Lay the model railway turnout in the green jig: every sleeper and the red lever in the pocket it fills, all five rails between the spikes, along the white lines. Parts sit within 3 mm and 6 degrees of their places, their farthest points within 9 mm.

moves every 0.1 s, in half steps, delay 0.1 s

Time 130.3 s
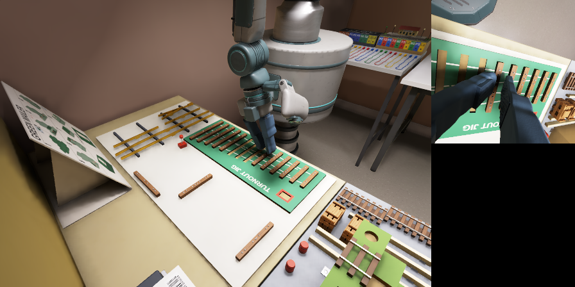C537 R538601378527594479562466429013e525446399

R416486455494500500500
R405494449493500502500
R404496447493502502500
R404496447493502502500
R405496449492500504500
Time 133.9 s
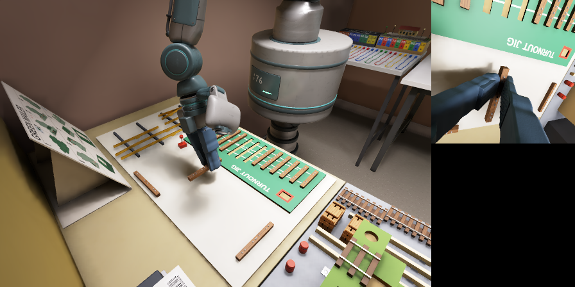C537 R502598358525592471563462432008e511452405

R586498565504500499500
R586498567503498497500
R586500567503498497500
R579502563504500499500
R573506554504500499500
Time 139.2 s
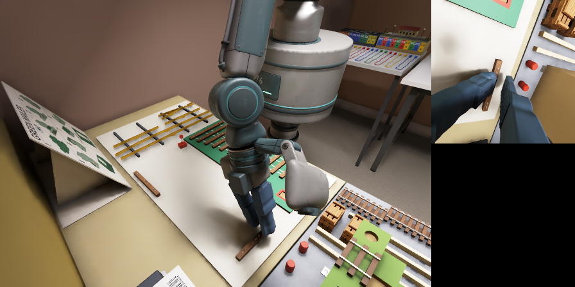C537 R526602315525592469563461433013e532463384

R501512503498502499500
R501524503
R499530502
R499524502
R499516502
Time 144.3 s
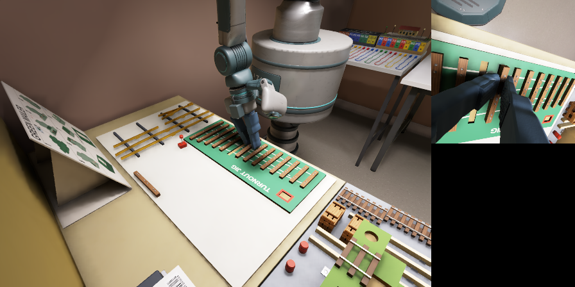C537 R530606388527594478563465430008e513450403

R497500501
hold
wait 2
R499498502500500500505
hold
hold
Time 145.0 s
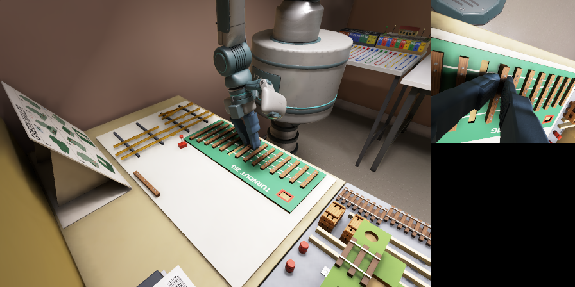C537 R530606388527594478563465431009e513451403

hold
hold
hold
R504484501
R502472501
R491466495500492500500
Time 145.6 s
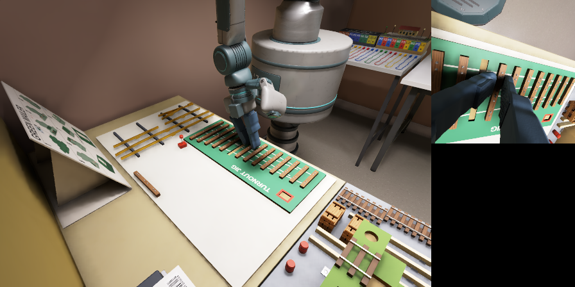C537 R530604388527594478563465431013e514450404

R476468488501482498500
R463476478501472498500
R454484473498466499500
R450492472498462499500
R448496473500462500500
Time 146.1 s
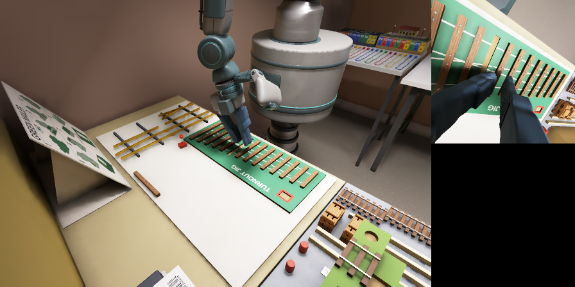C537 R522599382532593483576464446013e514445408

R446498471500462500500
R448498471500462500500
R448498471500462500500
R448496471500462500500
R449498469500462500500
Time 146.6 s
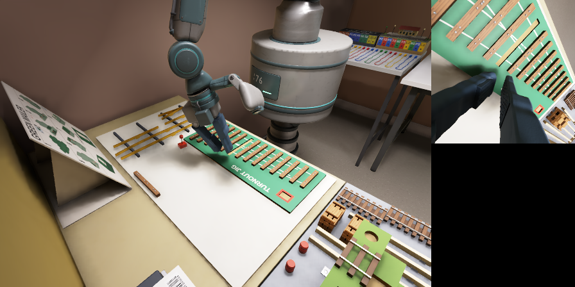C537 R508599373537593495589463474013e511451406

R449498469498462499500
R449498469498462499500
R447496469498462499500
R449496469500462500500
R449498469500462500500
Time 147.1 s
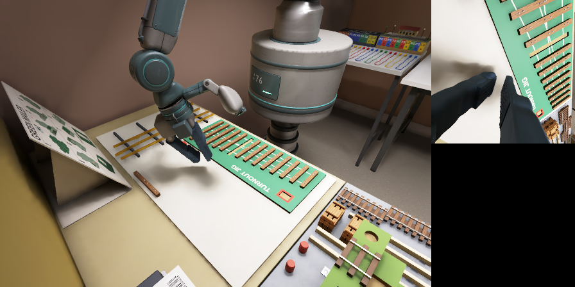C537 R494598365538592507592462507013e507460402

R449498469500462500500
R447498469500462500500
R449498469500462500500
R449498469498464499500
R449498469498464499500
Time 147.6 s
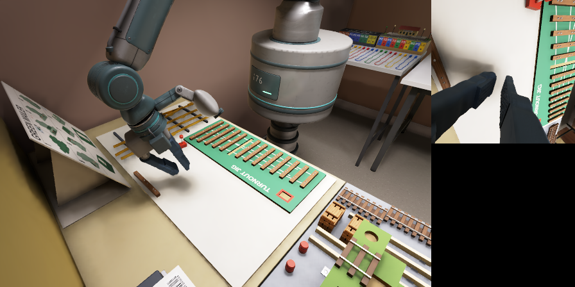C537 R480599356534592520584461537013e505473396

R448498471500464500500
R452504472500464500500
R458508474500468500500
R470514482500476500500
R480516490500484500500
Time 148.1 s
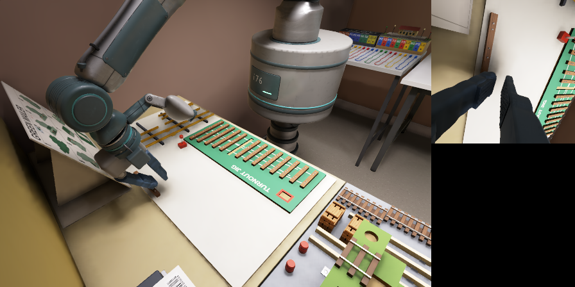C537 R467600348528591529568460561013e503491392

R490510497
R496502501
R499496502499500502500
hold
R501498503
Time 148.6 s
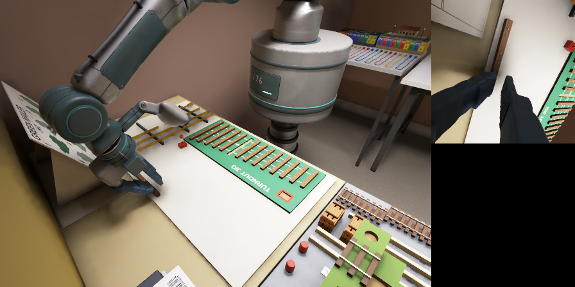C537 R465602347526591531565460564013e503499391

R502510501499500502500
R501522498
R503528499499500502500
R502526501
R501516503
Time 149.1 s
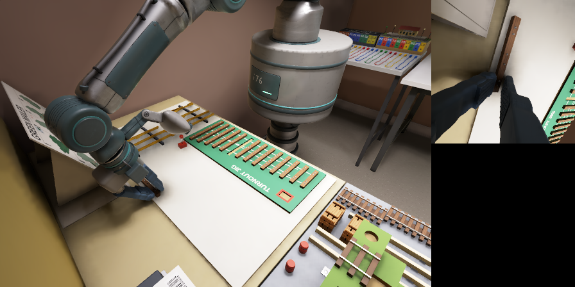C537 R465607346525592531566461564013e504503391

R499508502
hold
hold
R501500504500500500495
hold
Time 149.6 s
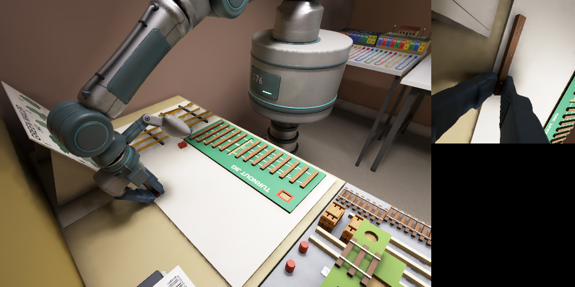C537 R465609346525592530566461564012e504506391

R501500504500500500495
hold
hold
hold
R501480504
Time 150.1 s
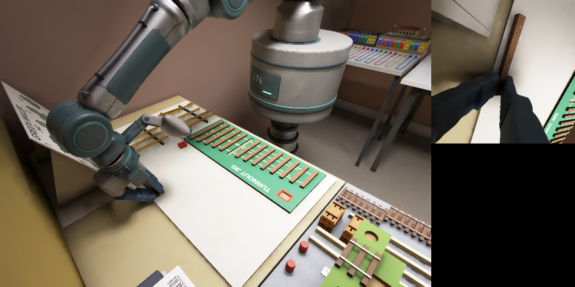C537 R465609346525592530566460564009e503506391

R503458505
R508446509499508502500
R519454514497516501500
R526468519498526499500
R531478522498534499500
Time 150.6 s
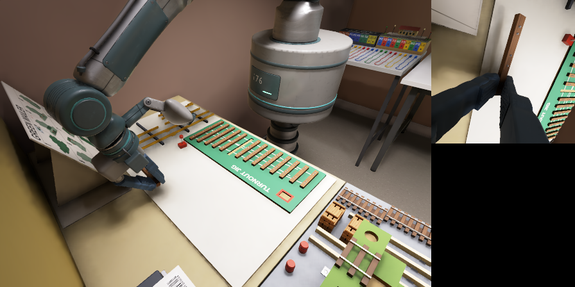C537 R467600347527592528571462560009e504494392

R534488525498538499500
R536492526498538499500
R536496526498538499500
R534498525496538499500
R533496527496536499500
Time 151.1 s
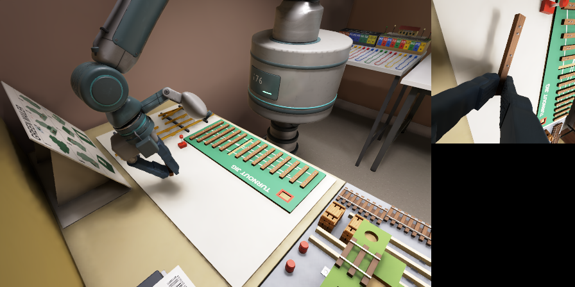C537 R476598353534593516587463533009e503477396

R533496527498536499500
R534496525498538499500
R535498523497538501500
R534498525497536501500
R536498526497536501500
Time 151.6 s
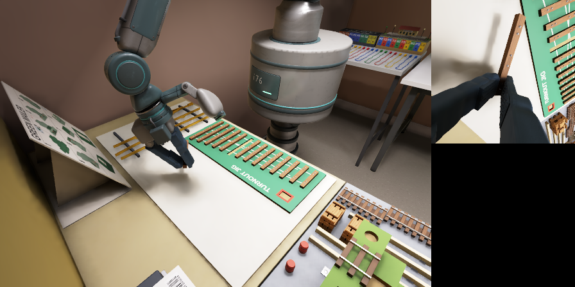C537 R485598360536593501593464503009e504465402

R535498523496538499500
R535496523496538501500
R535496523497536501500
R534496525497536501500
R535498523498538499500
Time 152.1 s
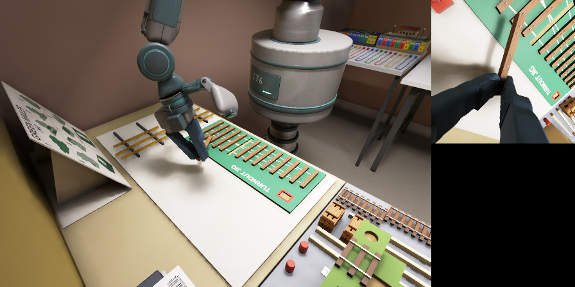C537 R494598366533593487590465473009e506455407

R535498523497538501500
R535498523499536502500
R535498523499536502500
R533502523497534501500
R529504520497530501500
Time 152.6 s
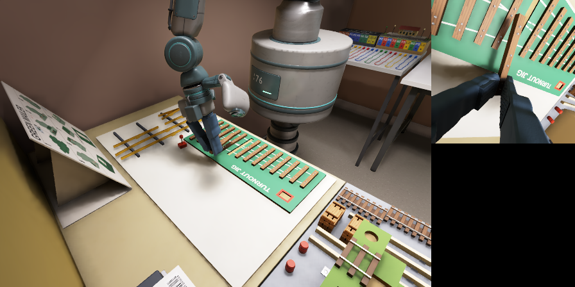C537 R503598372526594476576465445009e509448410

R522508515499524502500
R515508511500516500500
R508506507500508500500
hold
hold
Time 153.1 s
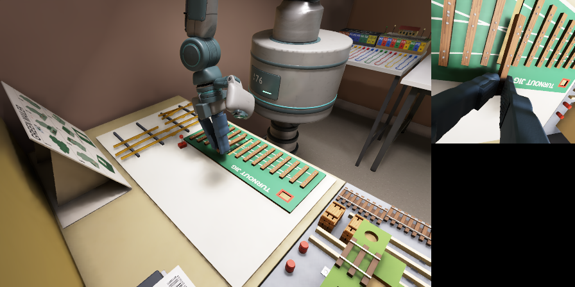C537 R507600375521594472567466434009e510447410

hold
hold
R501512498499502497500
R501524496498504493500
R501526496
R502516501499502497500
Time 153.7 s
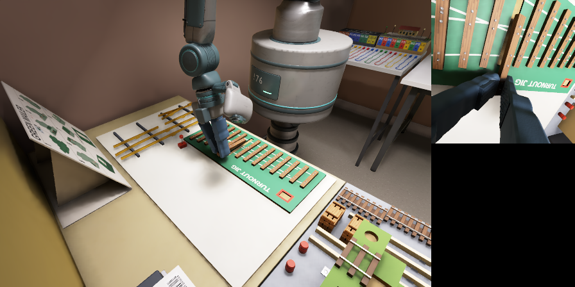C537 R507604374523593472565463433009e508450409

R501506503
R501504504
hold
R501500503
hold
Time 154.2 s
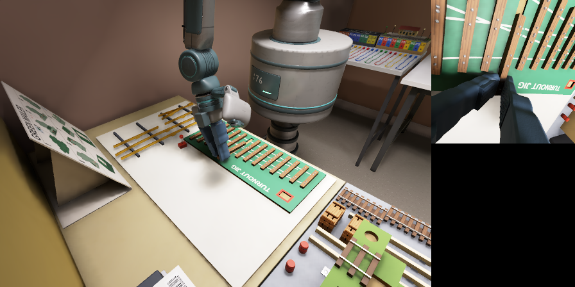C537 R507606374523593471564463433009e507453408

R503498503
hold
hold
R501498503
hold
R501498503500500500504
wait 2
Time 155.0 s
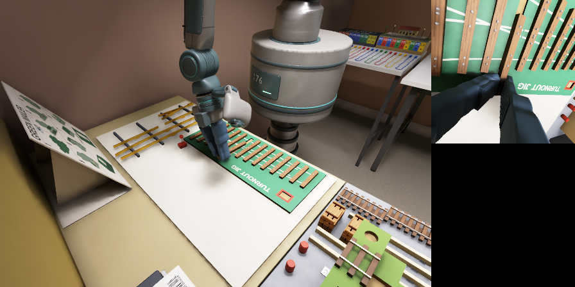C537 R507606374523593471564463433009e507453408

hold
hold
hold
R485496489
R470496476
R463496470
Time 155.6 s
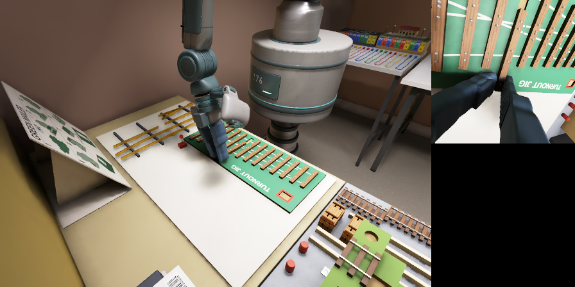C537 R505606373523593471564463433013e506453408

R470496470500502500500
R489498474503512497500
R511504478506518494500
R525504495504514495500
R527500513
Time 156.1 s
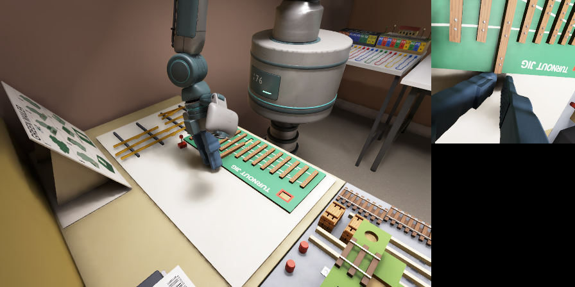C537 R502607366524593472557463427013e507456406

R533496529
R537496535
R531498529
R517498518
R508498509
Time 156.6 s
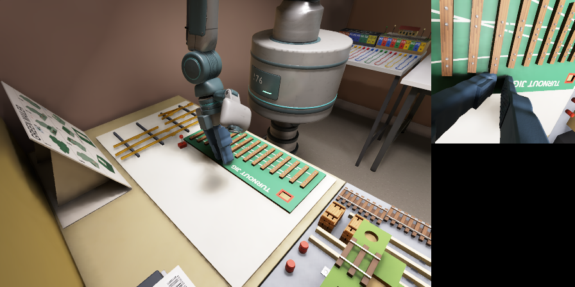C537 R509606372524593471557463426013e508453406

hold
R500496500
R498496499
R498496499
hold
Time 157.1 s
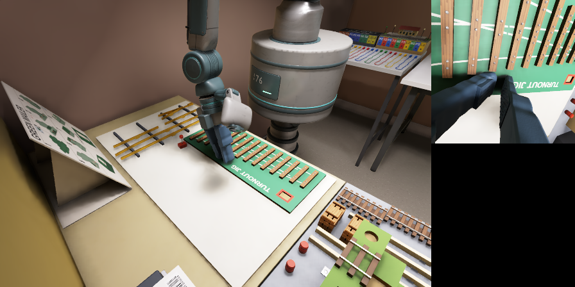C537 R509606372524593472557463426013e508453406

hold
R502486501
R501474503
R498468506501492503500
R493472510503482503516
R486478512506472506500
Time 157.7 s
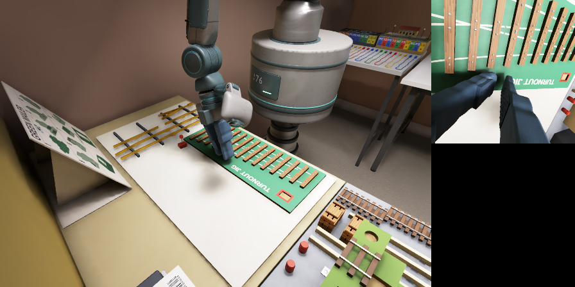C537 R509602372524593472558463427013e510450407

R481484515506466506500
R480490517506462506500
R481494519506462508500
R482498517505462510500
R481498515505462510500
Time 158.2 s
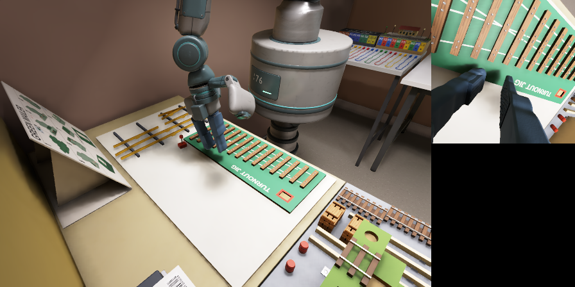C537 R504599376525595484579470446029e511447409

R480498517506462508500
R480498517505462510500
R480498517503462509500
R482498517503462509500
R480498517501462509500
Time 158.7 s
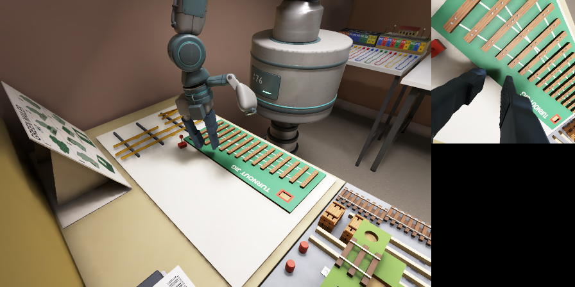C537 R499599379520598496595479476029e511447408

R481498515501462511500
R480498517501464511500
R480498517499464510500
R478498516499462510500
R480498517499462510500
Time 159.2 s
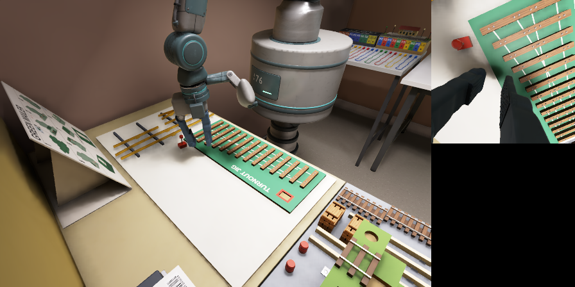C537 R493599383512599501599488510029e511447409

R480498517499462510500
R480498517497462510500
R481496515495462509500
R478496516495466509500
R467498523498474508500
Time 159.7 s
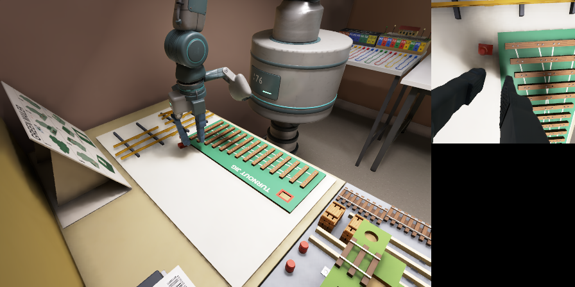C537 R488599386504600501590496543029e511446410

R457500530498482506500
R457506530
R466510527
R483508515
R494502506
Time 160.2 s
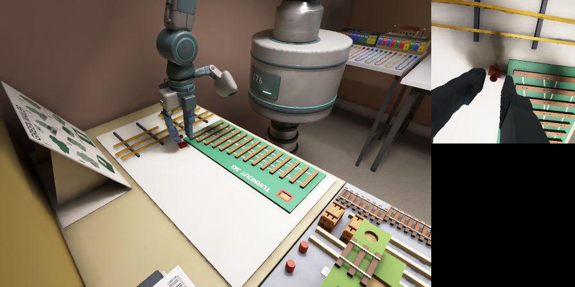C537 R479600393500600500583500556029e505447415

hold
hold
hold
hold
R503498499
hold
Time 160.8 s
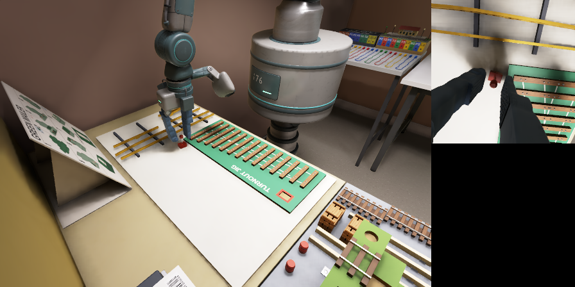C537 R478601393500600500583500555029e505447415

hold
hold
R500506500
R500516500500498500500
R500524500
R501524503
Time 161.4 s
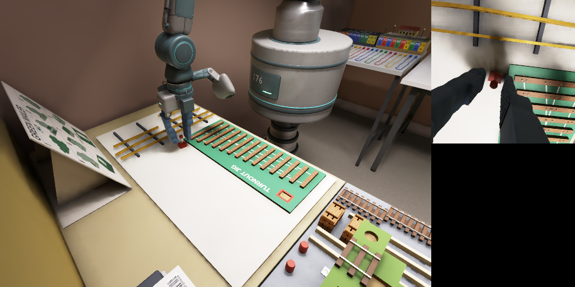C537 R478603393500600500583500556029e504449414

R501516503
hold
R498498499
R497498497
R490498493
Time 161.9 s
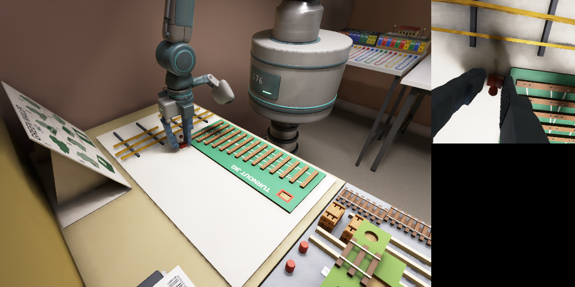C537 R477606393500600500583500556029e502452413

R486498491
R487498494
hold
R500496500
hold
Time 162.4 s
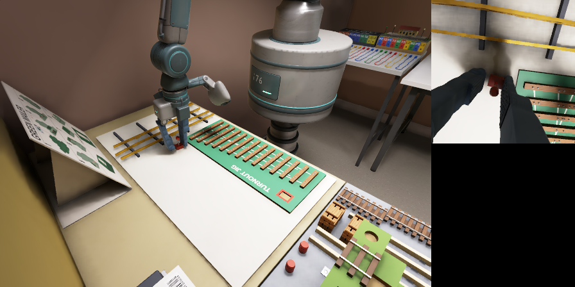C537 R475607391500600500583500556029e502453413

R502496501
hold
hold
R504498501505500491500
R504500501511500485500
R501502503512500481500
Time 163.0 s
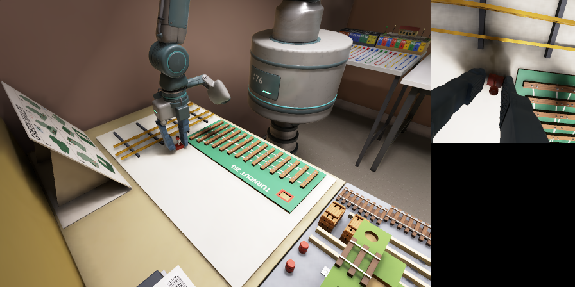C537 R475606391504600502583496556029e502453413

R501502503512500483500
R501502503508500488500
R502502501
R501502503
R502502501
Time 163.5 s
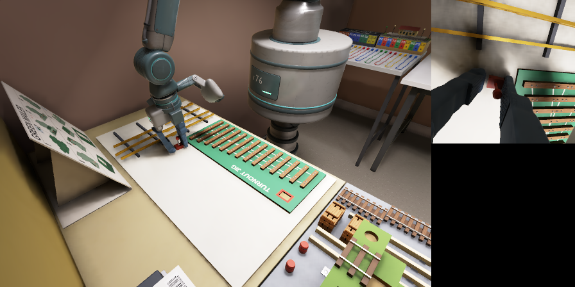C537 R475608391514599510582483555029e499458412

hold
hold
R499496502499500502491
hold
hold
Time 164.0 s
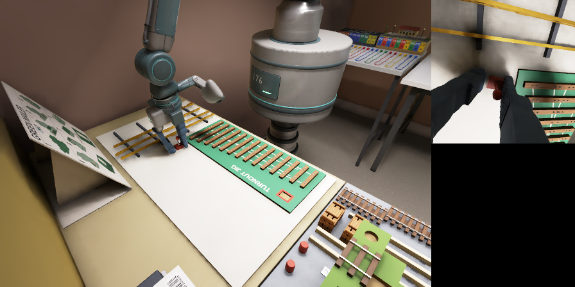C537 R475608391513599510582484555029e499458411

hold
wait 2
R502482501500500500496
R504464499500502500500
R515454492500508500500
R529458482501516498500
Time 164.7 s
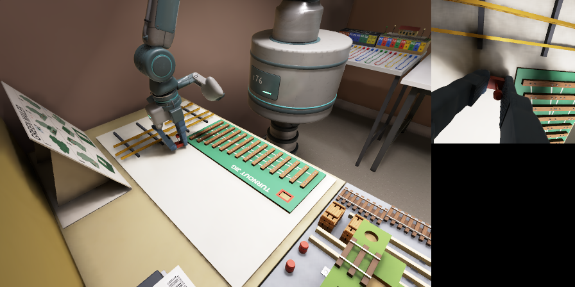C537 R475605391513599510582484555023e500456412

R544470468501524498500
R555482459500532500500
R562492455498536499500
R563496453498536499500
R563498453498536499500
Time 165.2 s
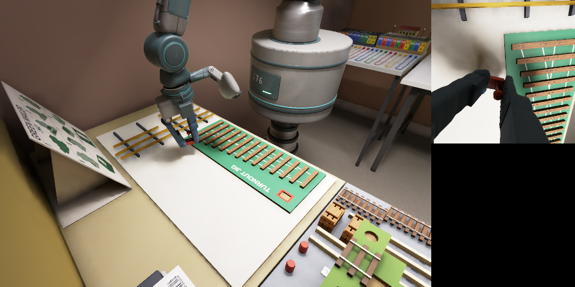C537 R487598383515599507593484534023e508450409

R563498453498536499500
R562498455499534497500
R562496455499534497500
R562496455498536499500
R562496455498536499500
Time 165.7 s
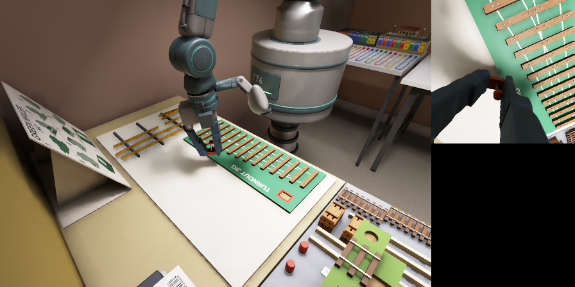C537 R503598370517599502599483503023e517449402

R562498455498536499500
R561498454498536499500
R562496455498536499500
R562496455498534499500
R562496455501534498500
